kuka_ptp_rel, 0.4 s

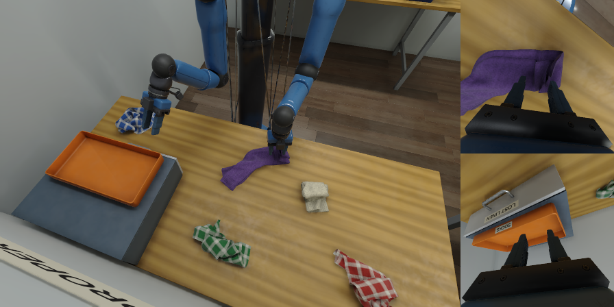R joints 46 -7 144 0 -98 0, 339 -487 256, 43 -44 -79, 72 69 0, 40. L joints -36 6 98 -2 -105 26, 396 -6 53, 0 3 -100, 17 99 3, 46. Torso joints 728. Base. Camera 900 -262 885, -54 5 -84, 16 99 -4

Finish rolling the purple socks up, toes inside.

R: PTP_REL {A1 0.06, A2 0.07, A3 -0.14, A4 0.05, A5 0.03, A6 -0.03}
L: PTP_REL {A1 8.23, A2 -3.20, A3 5.51, A4 5.97, A5 -0.10, A6 -6.66}
